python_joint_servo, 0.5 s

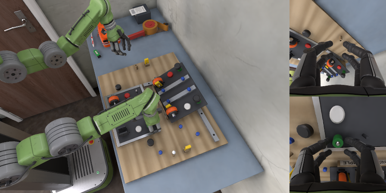R joints -8 23 50 14 32 -104 -48, 625 -119 48, 2 0 -100, 3 100 0, 35, tips 18 -25 146, 18 26 146, -18 25 147, -18 -25 146. L joints 18 22 40 53 69 -136 -102, 627 298 167, 20 -24 -95, 78 63 0, 25, tips 18 20 147, 18 -20 147, -18 -20 147, -18 20 147. Torso joints 712. Base. Camera 545 -406 856, 11 48 -87, 93 -35 -8
right.servo_j([-0.146, 0.407, 0.877, 0.243, 0.561, -1.812, -0.830])
right.gripper.move(0.035)
right.move_thumb(0.018, -0.025, 0.146)
right.move_index(0.018, 0.026, 0.146)
right.move_middle(-0.018, 0.025, 0.147)
right.move_ring(-0.018, -0.025, 0.146)
left.servo_j([0.314, 0.381, 0.698, 0.921, 1.203, -2.378, -1.775])
left.gripper.move(0.025)
left.move_thumb(0.018, 0.020, 0.147)
left.move_index(0.018, -0.020, 0.147)
left.move_middle(-0.018, -0.020, 0.147)
left.move_ring(-0.018, 0.020, 0.147)
torso.move(0.712)
base.move(0.000, 0.000, 0.000)

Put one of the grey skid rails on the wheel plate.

right.servo_j([0.012, 0.033, 1.289, 0.432, 0.729, -2.003, -1.204])
right.move_thumb(0.018, -0.026, 0.146)
right.move_index(0.018, 0.025, 0.146)
left.gripper.move(0.024)
left.move_thumb(0.018, 0.021, 0.147)
left.move_index(0.018, -0.021, 0.147)
